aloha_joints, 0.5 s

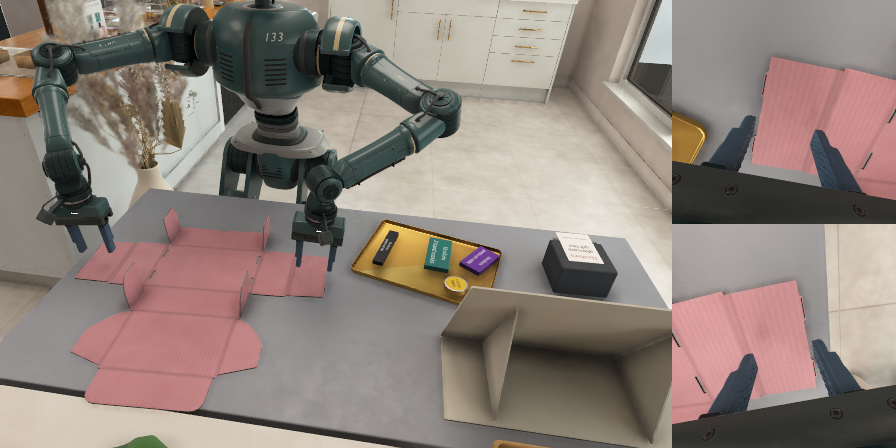R joints 87 43 -114 82 -84 61 -152, 506 -257 43, -1 9 -100, 15 -98 -9, 60. L joints 75 56 -100 104 -101 66 -121, 426 249 43, 1 -9 -100, 16 -98 9, 60. Torso joints 411. Base. Camera 1240 472 720, -81 -18 -56, -23 97 3
[1.312, 0.973, -1.749, 1.813, -1.767, 1.157, -2.106, 0.55, 1.515, 0.757, -1.998, 1.437, -1.468, 1.057, -2.651, 0.55, 0.411, 0.000, 0.000, 0.000]

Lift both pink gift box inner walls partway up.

[1.278, 0.964, -1.762, 1.787, -1.792, 1.125, -2.111, 0.55, 1.476, 0.747, -2.002, 1.406, -1.479, 1.029, -2.668, 0.55, 0.411, 0.000, 0.000, 0.000]
